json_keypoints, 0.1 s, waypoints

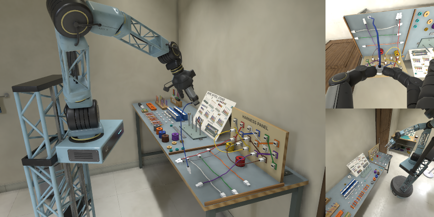R 572 142 402, 43 17 -88, -28 96 5, 11, tips 0 -19 157, 30 126 156, 0 16 160, -30 126 156. Base. Camera 555 -997 719, -12 95 -29, 99 11 -4
{"arm": {"points": [519.9, 121.6, 508.2, 576.3, 127.1, 401.3, 567.6, 157.1, 402.8], "thumb": [0.0, -18.9, 156.5], "index": [30.3, 126.2, 155.6], "middle": [0.0, 15.6, 160.0], "ring": [-30.3, 126.0, 155.8]}, "base": [0.0, 0.0, 0.000]}

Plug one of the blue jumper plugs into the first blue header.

{"arm": {"points": [498.2, 154.7, 483.2, 551.4, 170.2, 376.3, 544.5, 188.9, 377.5], "thumb": [0.0, -8.6, 151.3], "index": [30.3, 126.7, 155.6], "middle": [0.0, -3.3, 148.9], "ring": [-30.3, 126.3, 155.7]}}
